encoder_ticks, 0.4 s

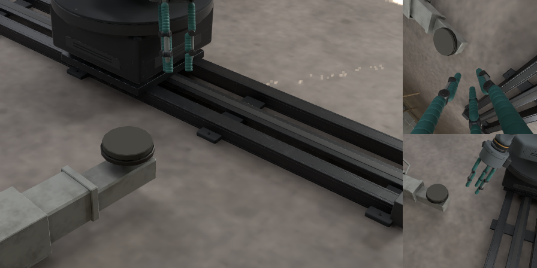R joints 4 -105 33 131 -99 24 16, 252 367 255, 30 34 -89, -15 -91 -39, 44. Torso joints 133. Camera 1226 1188 971, -65 -49 -57, -63 78 5
2097,852,2422,3538,925,2325,2232,44,133

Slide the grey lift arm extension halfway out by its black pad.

2268,913,2473,3433,788,2239,2248,13,133
